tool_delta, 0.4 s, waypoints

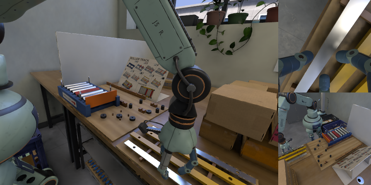R 109 319 270, -1 100 0, 66 1 75, 40, tips 0 -28 147, 24 14 147, -24 14 147. Base. Camera 1108, 2 34 94, 100 -6 0

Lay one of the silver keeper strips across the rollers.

R499500510500499500488t500506500i493496500m506497500 B500500500
